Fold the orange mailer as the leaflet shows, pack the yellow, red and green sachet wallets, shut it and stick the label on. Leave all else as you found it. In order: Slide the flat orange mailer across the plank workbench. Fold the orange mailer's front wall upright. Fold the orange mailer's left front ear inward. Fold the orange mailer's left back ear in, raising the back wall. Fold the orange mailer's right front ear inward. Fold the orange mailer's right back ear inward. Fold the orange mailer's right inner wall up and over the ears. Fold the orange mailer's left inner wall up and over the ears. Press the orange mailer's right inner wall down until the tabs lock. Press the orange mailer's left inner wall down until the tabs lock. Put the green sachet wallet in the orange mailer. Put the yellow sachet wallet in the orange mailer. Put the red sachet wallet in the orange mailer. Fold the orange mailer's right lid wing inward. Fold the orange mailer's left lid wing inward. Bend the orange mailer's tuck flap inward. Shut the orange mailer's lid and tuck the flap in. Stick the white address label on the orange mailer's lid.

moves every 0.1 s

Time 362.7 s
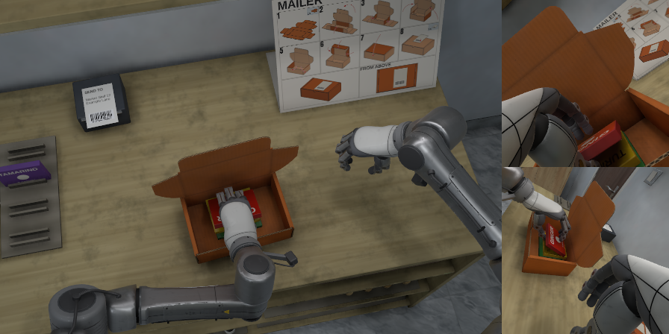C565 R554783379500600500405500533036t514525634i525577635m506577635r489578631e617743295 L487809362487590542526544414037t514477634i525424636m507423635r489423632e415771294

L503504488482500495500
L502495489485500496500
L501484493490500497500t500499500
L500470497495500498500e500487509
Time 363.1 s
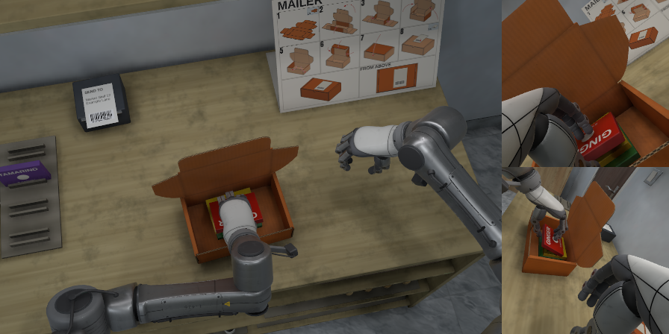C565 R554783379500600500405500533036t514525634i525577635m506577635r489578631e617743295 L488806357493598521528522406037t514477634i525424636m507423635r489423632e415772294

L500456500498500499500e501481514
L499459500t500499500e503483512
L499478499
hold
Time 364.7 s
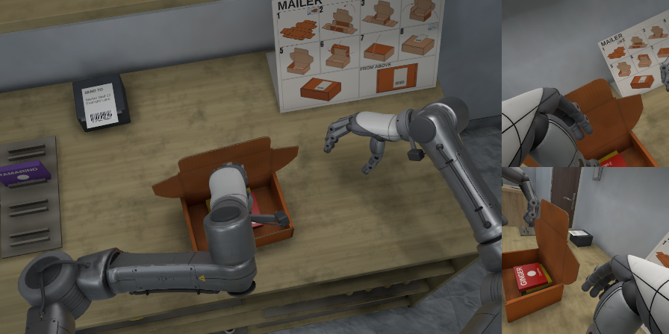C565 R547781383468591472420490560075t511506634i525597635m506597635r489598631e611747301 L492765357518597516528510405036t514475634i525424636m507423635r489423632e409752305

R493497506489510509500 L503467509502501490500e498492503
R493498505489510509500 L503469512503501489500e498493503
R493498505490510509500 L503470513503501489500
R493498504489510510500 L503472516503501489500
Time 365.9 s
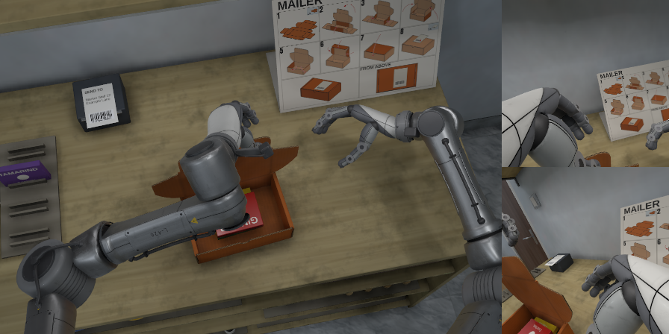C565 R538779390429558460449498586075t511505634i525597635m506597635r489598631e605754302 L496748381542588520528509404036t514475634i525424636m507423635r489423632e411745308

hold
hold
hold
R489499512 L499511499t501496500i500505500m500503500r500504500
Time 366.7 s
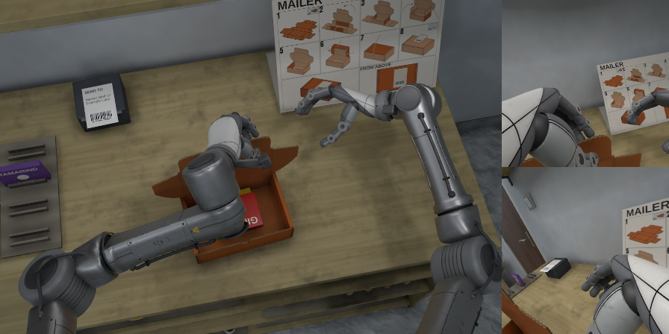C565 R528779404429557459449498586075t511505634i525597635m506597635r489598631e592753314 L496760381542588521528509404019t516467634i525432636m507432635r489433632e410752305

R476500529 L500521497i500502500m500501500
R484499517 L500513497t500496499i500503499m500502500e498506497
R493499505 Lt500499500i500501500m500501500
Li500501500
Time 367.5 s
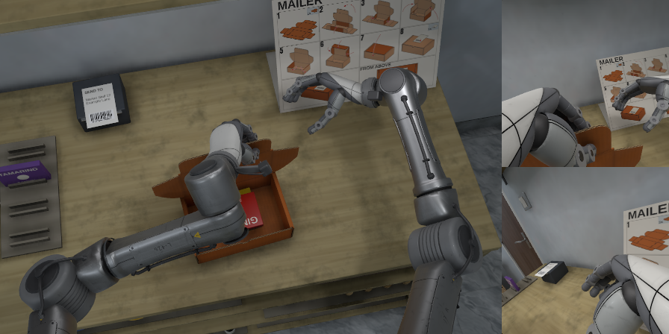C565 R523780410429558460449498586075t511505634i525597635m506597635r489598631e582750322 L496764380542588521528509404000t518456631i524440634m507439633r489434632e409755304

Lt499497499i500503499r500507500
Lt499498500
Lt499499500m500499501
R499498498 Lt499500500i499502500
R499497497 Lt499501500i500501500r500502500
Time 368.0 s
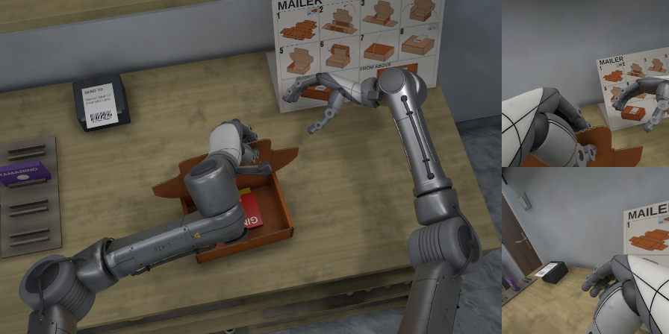C565 R523780410429558460449498586075t511505634i525597635m506597635r489598631e582751322 L496764380542588521528509404002t517457632i524440634m507438634r489441632e409755304

Lt499502501
Lt499503501i500500501
Li500499501m500499501
Lt499502501i500496501m500498501r500493499
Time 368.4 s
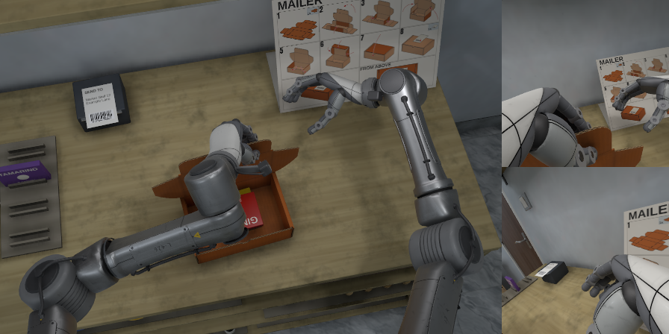C565 R523779410429558460449498586075t511505634i525597635m506597635r489598631e583751322 L496764380542588521528509404005t517460633i524440635m507437635r489442632e409755304

Lt500494499i500504499m500502500r500501499
Lt502482494i499511496m500506498
Lt503472487i497518493m499510496r500505500
Lt503474487i497516492r500505498
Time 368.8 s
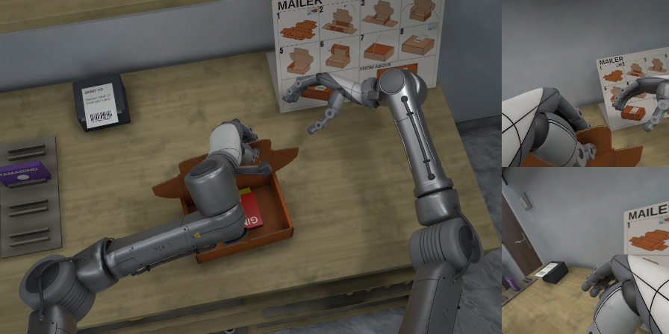C565 R523779410429558460449498586075t511505634i525597635m506597635r489598631e582751322 L496764380542588521528509404000t518455632i524442635m506441634r489441632e409755304

Lt503474487i497517492m499507497r500505498
Lt502474488m500507497r500506498
Lt502474487r500505498
Lt502474487
Lt502474487r500505498
Lt502474487
R498499498 Lt502474487
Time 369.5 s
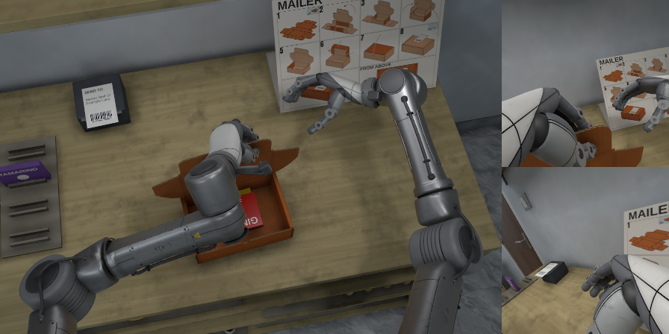C565 R523779410429558460449498586075t511505634i525597635m506597635r489598631e583751322 L496764380542588521528509404000t518455632i526442634m506442634r489442631e409755304

R490501494 L499500499t502474487
R480504491e498505498 L498501500t502474487
R475505489499500500500 L498502500499500499500t502474487
R475506489 L498503501t502474487i495517492
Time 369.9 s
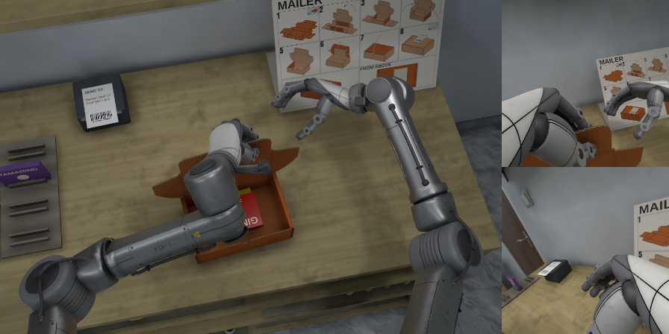C565 R515781407429558459449498586075t511505634i525597635m506597635r489598631e583753320 L496765381543588520528508404000t518455632i526442635m506442634r489442631e409755304

R475506489499500499500 L498504501498500500500t502474487
R476505490 L498505501t502474487
R485502494 Lt502475488
R494500497 L498506500t502475488
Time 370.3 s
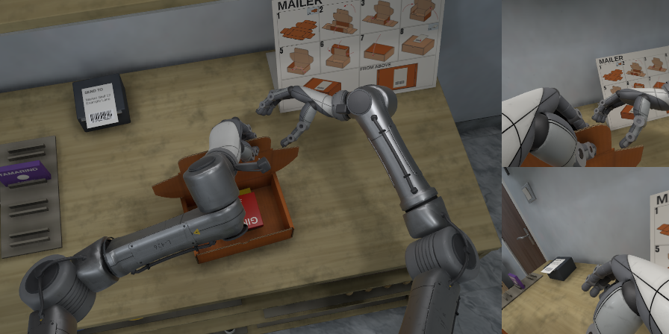C565 R508783404430558459449500586075t511505634i525597635m506597635r489598631e582756319 L496765381543588519528508404000t518455632i523442635m506442634r489442631e409754304

Lt502475488
Lt502475488
Lt501475488
Lt501475488
R499499500 Lt501475488r500506497
R499500500 Lt501475488
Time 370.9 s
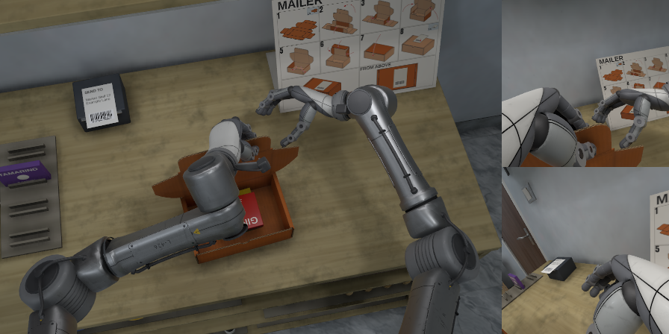C565 R508783404429558459449499586075t511505634i525597635m506597635r489598631e582756319 L496765382543588519528508404000t518455632i523442635m506442634r489443631e409754304

Lt501475488
Lt501475488r500505498
Lt501475488
Lt500475488
R502499495t500503500i500496500m500497500r500496500 Lt500476488
R508498487t501504500i500495500m500495500r500495500 Lt500476488
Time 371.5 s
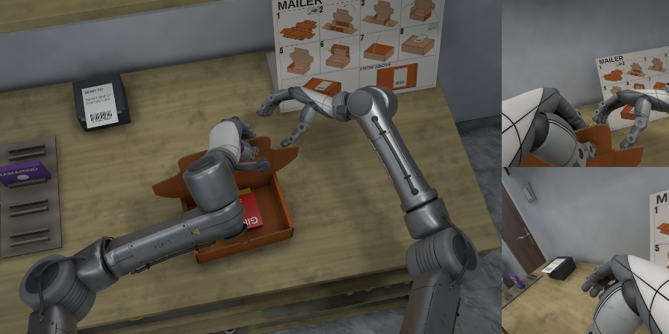C565 R508784403430558459449499586072t511507634i525595635m506595635r489596631e582756319 L496765382543588519528508404000t518455632i523442635m506442634r489443631e409754304

R511498481500501500500i500495500m500495500r500495500 Lt500476488
R510499479500501501500t501504500i500495500m500495500r500495500 Lt500476488
R506499479t501504500i500495500m500495500r500495500 Lt500476488
R502500479500500500500t501503500i500495500m500495500r500495500 Lt500476488
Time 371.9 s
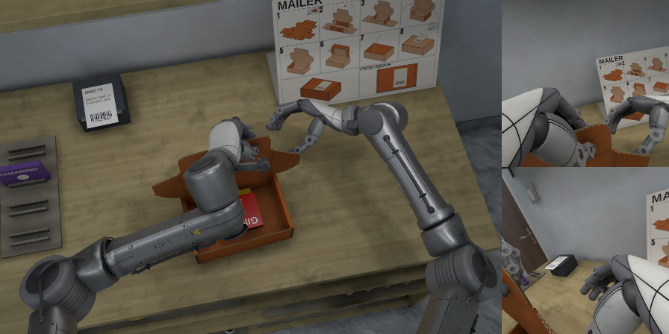C565 R512783395429558460450499587057t513515634i525588635m506589635r489589631e591759312 L496765382543588519528508404000t518455632i523442635m506442634r489443631e409754304

R498500479500500500500t501503500i500495500m500495500r500495500 L498505499t499476488
R495500479t500503500i500495500m500495500r500495500 Lt499476488
R492499479t500503500i500495500m500495500r500495500e510502490 Lt499476489
R489499481t500503500i500495500m500495500r500495500 Lt499476489
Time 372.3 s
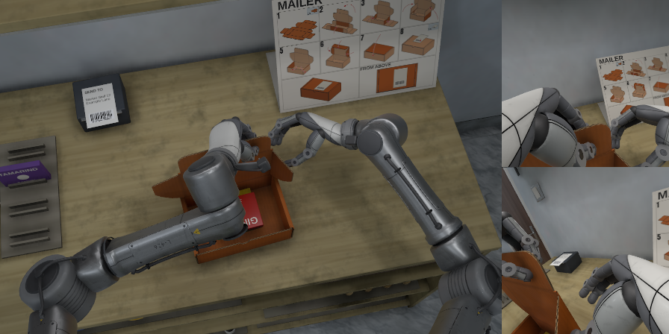C565 R511784388429558460451499587046t514521634i525583635m506583635r489584631e597761306 L496765382543588519528508404000t518455632i523442634m506442634r489443631e409754304

R487499484t500502500i500495500m500495500r500495500 Lt499476489
R485500487t500502501i500495500m500495500r500495500 Lt499476489
R485500489t500502501i500495500m500495500r500495500 Lt499476489
R486499492t500503500i500495500m500495500r500495500 Lt498476489
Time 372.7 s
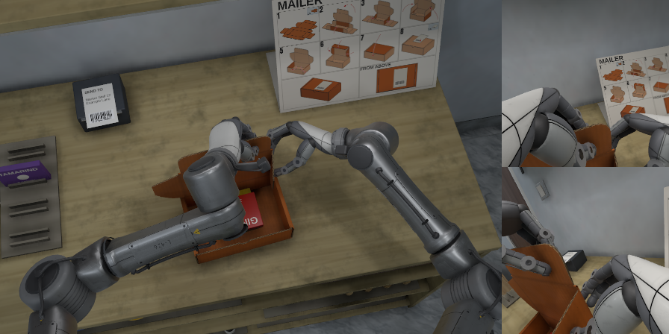C565 R506784382429558460450499587037t514524634i525576635m506577635r489577631e598762304 L496765382543588519528508404000t518455632i523442634m506442634r489443631e409754304

R487499495500502500500t501505500i500495500m500495500r500495500 Lt498476489
R488499497501504500500t500500499i500495500m500495500r500495500 Lt498476489i499517493
R490499498500505500500t500499500i500495500m500495500r500495500 Lt498476489
R491499499500505500500i500495500m500495500r500495500 Lt498476489i498516493
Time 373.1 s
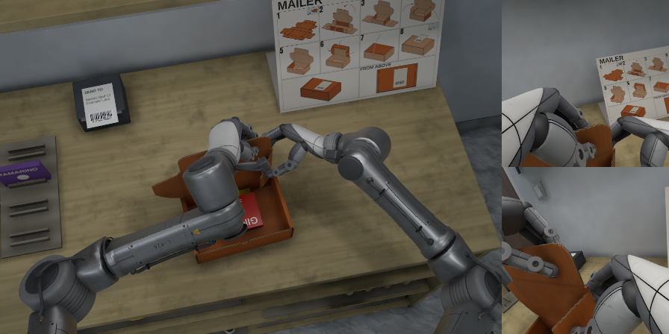C565 R502784381427558463454499589030t514524634i525570635m506570636r489571631e598763303 L496765382543588519528508404000t518455632i526442635m506442634r489443631e409754304

R492500499500505501500i500495500m500495500r500495500 Lt498476489i496515493
R492500500500505501500i500495500m500495500r500495500 Lt498475488
R493499501500505500500i500500499m500494500r500495500 Lt498476489i495515493
R494499501501504500500i500501500m500494500r500495500 Lt498476489
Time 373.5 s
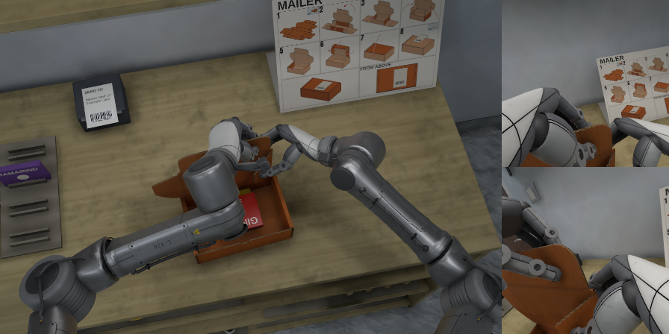C565 R499784382425558469461499592025t514523634i525566635m506563636r489564631e598764302 L496765382543588519528508404000t518455632i525442635m506442634r489443631e409754304

R495499501501504500500m500494500r500495500 Lt498476489
R496499500500504500500m500494500r500495500 Lt498476489i497516492
R496499499t501504500i500499500m500499500 Lt498476489
Rt502517497i499493498m500497498 Lt498476489
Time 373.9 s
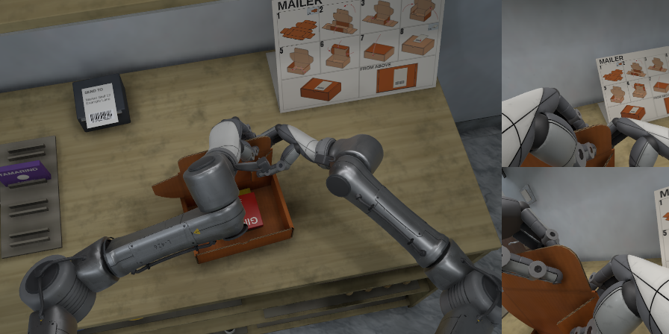C565 R498784382423558472465498593023t514523634i525567636m506559636r489559631e598765302 L496765382543588519528508404000t518455632i522442634m506442634r489443631e409754304

R498500498t503529492i498486495m500494496 Lt497476489i499517492
Rt503534488i498483493m500490494 Lt497476489r500505497
Rt501523491m499488494r500497499 Lt497476489
Rt500518493i499488495m499486493r500496500 Lt497476489i499516493
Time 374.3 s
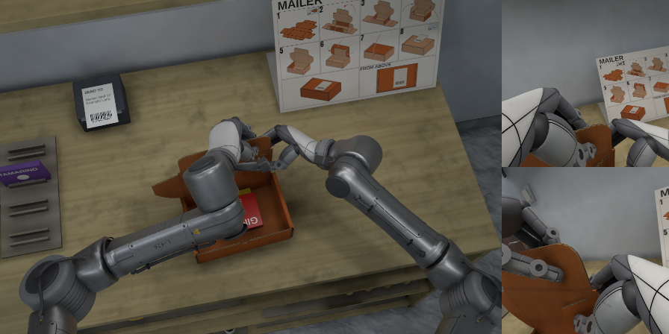C565 R498784382423558472465498594003t517539632i524558633m507558635r489558631e598765301 L496765382543588519528508404000t518455632i523442634m506442634r489443630e409754304

Rt499512496i499491497m499488495r500496498 Lt497476489r500504498
Rt499515495i498490496m499487494r500495498 Lt497476489
Rt499519493i497489496m497487494r500495498 Lt497476489i496515493
Rt500510497i499494498m498494497r500498499 Lt497476489
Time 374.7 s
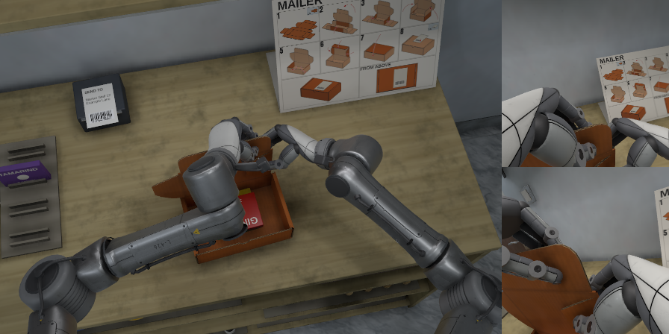C565 R498784382423558472465498594003t517538632i523557633m507556635r489556631e598765301 L496765382543588519528507404000t518456632i527442635m506442634r489443630e409754304

Rt500501500i501500500m501500500r500501500 Lt497476489
Rt500500499i501501500m502501500 Lt497476489
Rt500500499i501501499m501501499r500501500 Lt497476489
Rt500499499i500501499m500501499r500501500 Lt497476489i495515493
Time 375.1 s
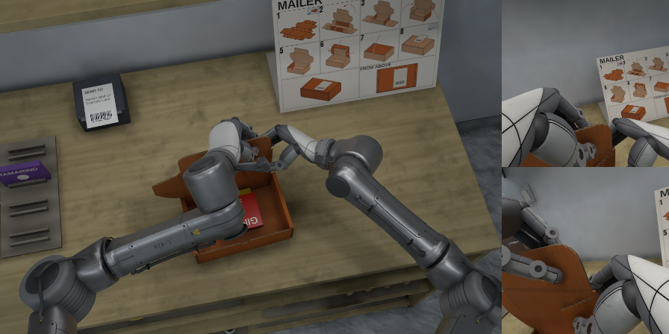C565 R498784382423558472465498594007t516535632i525560633m508559635r489558631e598765301 L496765382543588519528507404000t518455632i527442635m506442634r488443630e409755304

Rt500499500r500502500 Lt497476489
Rt499496500i500505500m501505499r500505500 Lt497476489i496516493
Rt498491501i500512501m501513500r500512500 Lt496477489i497517492
Rt498486502i500516502m499515500r500517500 Lt496477489
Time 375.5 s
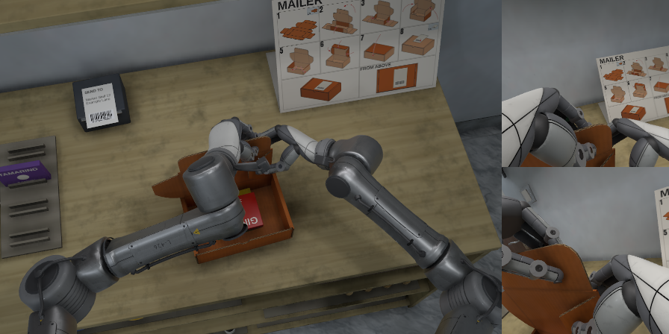C565 R498784382423558472465498594024t515528633i525568634m509568635r489567631e598765301 L496765382543588519528508404000t518455632i526442635m506442634r488443630e409754304

Rt497483502i500515502m498516501r500512500 Lt496476489i495516492
Rt497482500i500513501m498513500r500514500 Lt496476489
Rt498485499m499509500r500511500 Lt496477489
Rr500508500 Lt496477489i499517492
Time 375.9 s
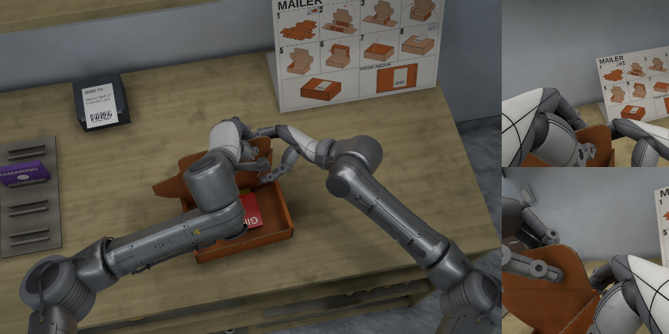C565 R498784382423558472465498594058t512508634i525583635m507583635r489582632e598765301 L496765382543588519528508404000t518455632i522442634m506442634r488443630e409754304

Lt496477489
Rt500501500 Lt496477489
Rt501503500 Lt496476489i496516493
Rt501505501 Lt496476489i495515493
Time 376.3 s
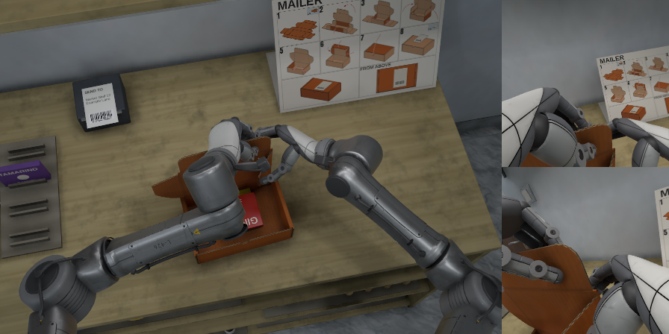C565 R498784382423558472465498593062t511506633i525584635m507584635r489585631e598765301 L495765382543588519528507404000t518456632i527443635m506442634r488443630e409754304

Rt501506501 Lt496476489
Rt501507501 Lt496477489i496516492
Rt501507500 Lt495477490i497517492
Rt501507500 Lt495477489
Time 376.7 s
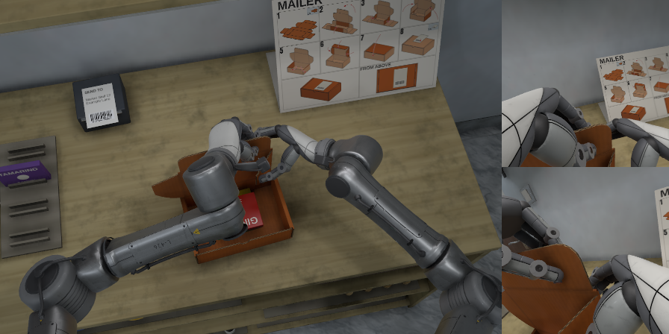C565 R498784382423558472465498594057t512511634i525584635m507584635r489585631e598765301 L496765382543588519528508404000t518455632i523442635m506442634r488443630e409754304

Lt495477489
Rt501505500 Lt495477490i500518492
Lt495477490
R499499499 Lt495477490
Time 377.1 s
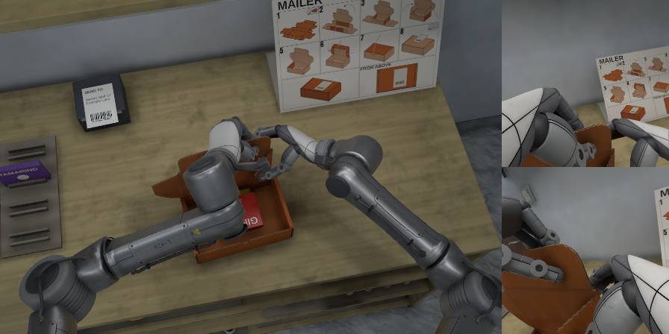C565 R498784382423558472465498594054t513515634i525584635m507584635r489585631e598765301 L496765382543588519528508404000t518455632i519442634m506442634r488443630e409754304

R500499498 Lt494477489i502518491
R502499497500499500500 Lt494477489
R502499497500498500500 Lt494477490i499517492
R503499498500497500500t500501500 Lt494476489i493511495
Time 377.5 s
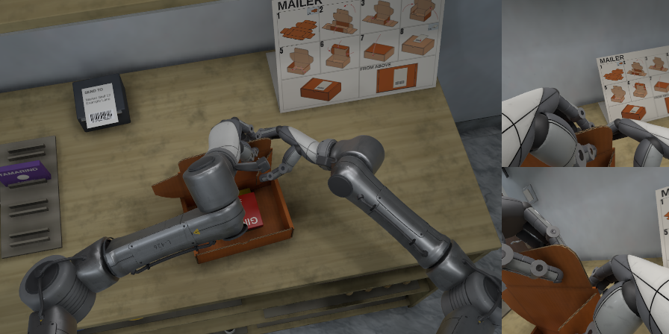C565 R499784381424557470463498593052t513516634i525584635m507584635r489585631e599764301 L496765382543588519528507404000t518456632i526443634m506443634r488443630e409755304

R503499498500496500500 Lt495474489i494512495m500504498r500503499
R504500499500495500500 Lt494476489i497515493m500505497
R505500499500494499500t500499500 Lt494476489
R506499499500494499500 Lt494477489i496516492m499506497
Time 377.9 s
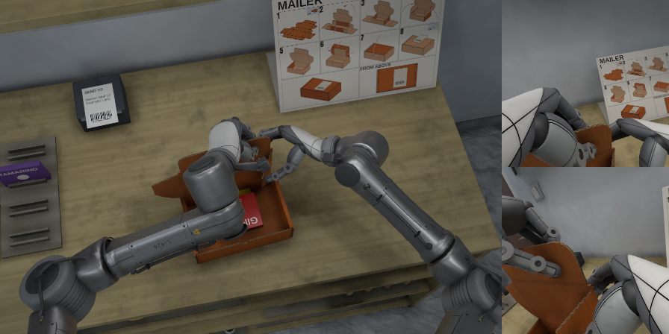C565 R501784381426558465456499590053t513515634i525584635m507584635r489585631e599763302 L496765382543588519528508404000t518455632i522442635m507442633r488442631e409755304

R506498499500494500500 Lt494477489i499517492r501505498
R507499500500495500500 Lt493477490
R509499501500496500500 Lt493477489
R511499503e500494504 Lt493476489i495514493r500504498
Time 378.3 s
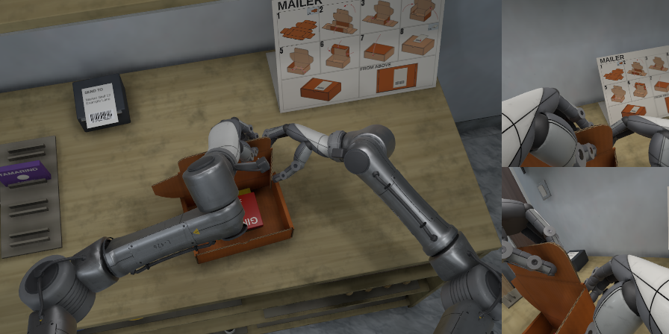C565 R505784381429557460450498587054t513514634i525584635m507584635r489585631e598762303 L495765382542588519528507404000t518456632i528443634m506443633r489443630e409755304

R512499505500499500500t500499500 Lt493476489i494513494
R512499508t500499500 Lt494476489i494514494r500503499
R511499511t500501500 Lt494476489i496515493
R512495512t500502500 Lt493477489i497516492
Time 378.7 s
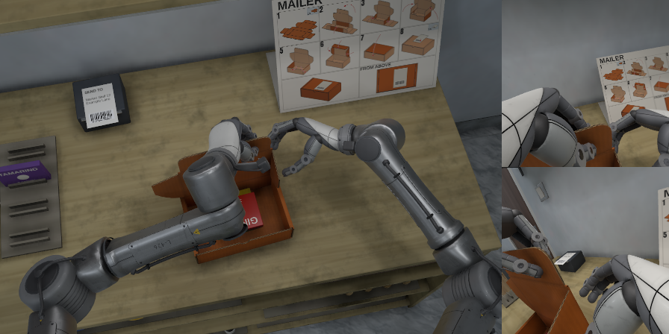C565 R510784385429557460450498586054t513514634i525584635m507584635r489585631e599760305 L495765382542588519528507404000t518456632i525443635m506442633r489443630e409754304

R516489511t500503500 Lt493477489r500504498
R520483511 Lt493476489
R521481511 Lt493477490i496516493
R515486508 Lt493477490r500503499
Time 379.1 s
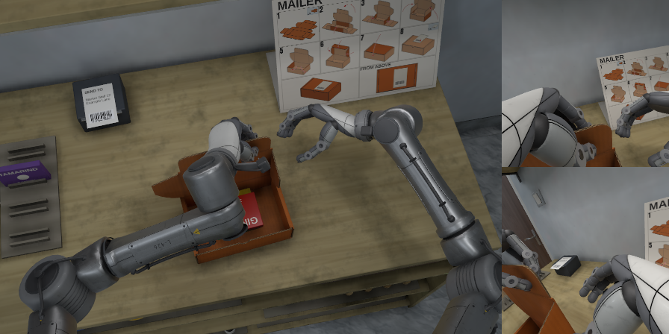C565 R519777390429557460450498586051t513517634i525584635m507584635r489585631e599756307 L495765382542588519528507404000t518456632i526443635m506442633r489443630e409754304

R507493503 Lt493477489
Lt493476489
R499499499 Lt493476489
Lt493477489i495516492
Lt493477489
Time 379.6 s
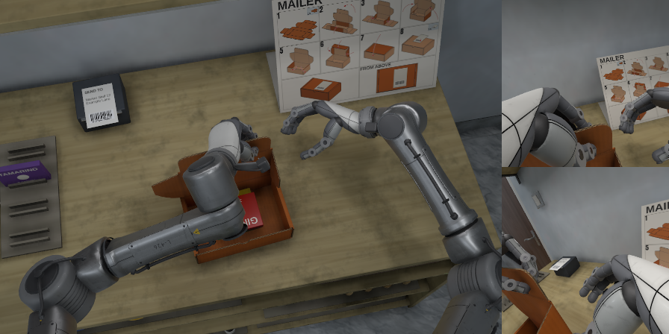C565 R520776391429557460450498586051t513517634i525584635m507584635r489585631e599755307 L495765382542588519528507404000t518456632i526443635m506442633r489443630e409754304

Lt493477490
R499500499 Lt493477490i498517492
Lt493477490
Lt493477489i501518491
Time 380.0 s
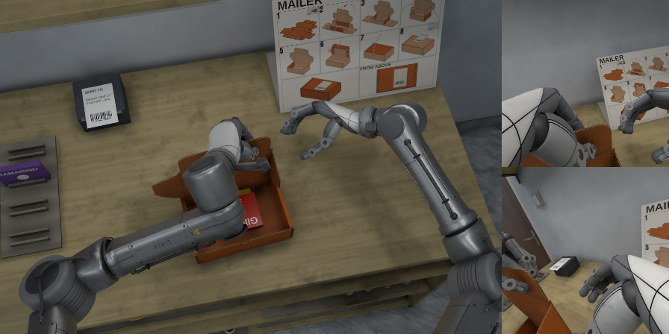C565 R519777391429557460450498586051t513517634i525584635m507584635r489585631e599755307 L496765382543588519528508404000t518456632i518443634m506442633r489443630e409754304

Lt492477489i503519491
Lt492477489i502518491
Lt496483493i499513494m500504498
L500500499t498494498i497505498m500501499r500501500
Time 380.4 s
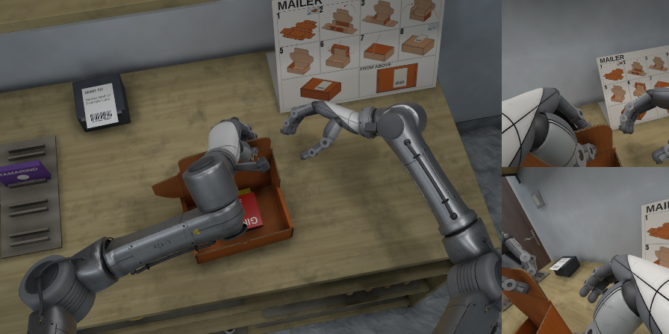C565 R519777391429558460450498586051t513517634i525584635m507584635r489585631e599755307 L495765382542588519528507404000t518456632i526443634m506443633r489443630e409754304

L500498499t500499500i496499500m500499500r500499500
Lt500500499i498499500
L499496498t500500499i499499500m500499500r500499500
L499484498t500501500m500499500r500499500
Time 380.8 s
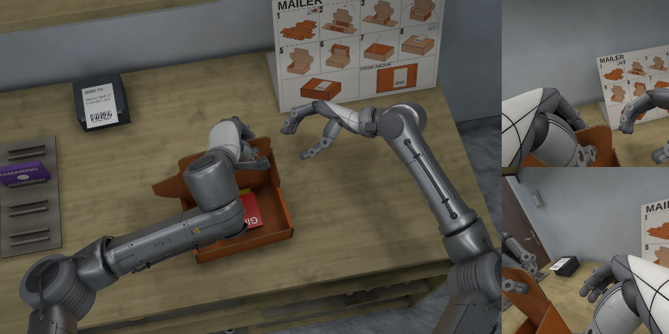C565 R519777391429557460450498586051t513517634i525584635m507584635r489585631e599755307 L495765382542589519528507404001t517458632i522441635m506441634r489441631e409754304

L499470498t500502500i499497500m500497500r500497500
L496463497t499508501i500492500m500492501r500491500
L490464496t498512501i502488500m500488501r500491500e495480508
L474473492t498514501i503487500m500487501r500490500e480488501
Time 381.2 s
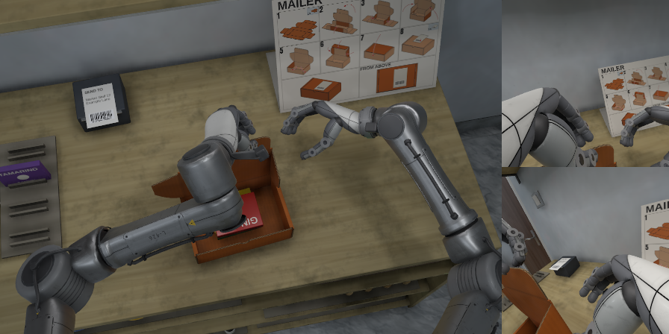C565 R520777391429557460450498586051t513517634i525584635m507584635r489585631e600755307 L494751381543589519528507404016t516465633i522433635m506433634r489434631e409747307

L458484488t498509501i503491501r500489501e466498493
L449493484t499505501i502495501m500495501e459505486
L447495483e458506483
L448500482e458508479
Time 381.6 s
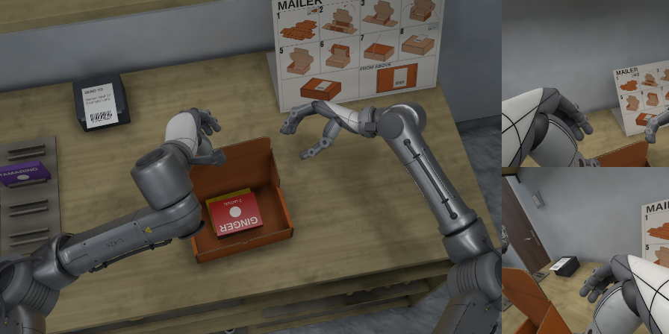C565 R519777391429558460450498586051t513517634i525584635m507584635r489585631e600755307 L475747376543588520528507404035t514475634i525424636m506424635r489423631e393748302

L449505481e458510475
L450510480e459512471
L450514479e460513468
L451516479e461513465
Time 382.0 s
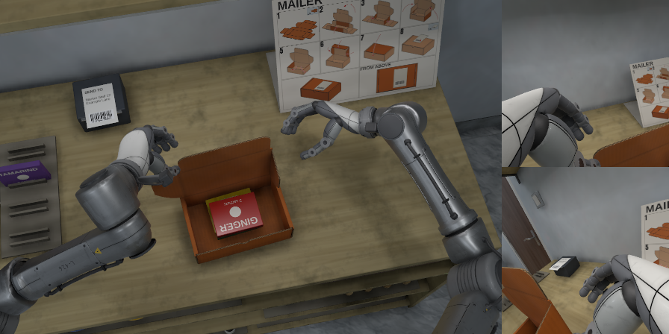C565 R520777391429557460450498586051t513517634i525584635m507584635r489585631e600755307 L454750368543588519528508404035t514475634i525424636m506424636r489423631e375753290

L452517478e462511462
L452516478
L455515479
L472510487
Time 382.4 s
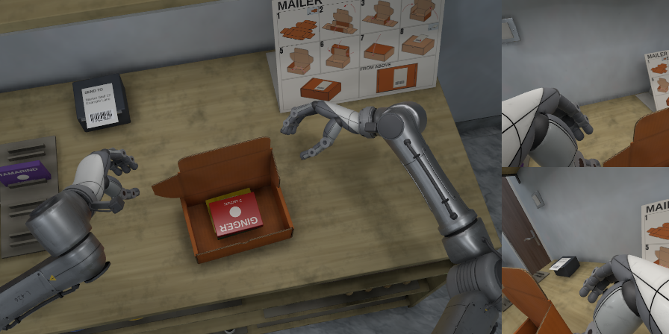C565 R519777391429557460450498586051t513517634i525584635m507584635r489585631e600755307 L435757359543588519528507404035t514475634i525424636m506424636r489423631e360757273

L489503495
hold
hold
hold
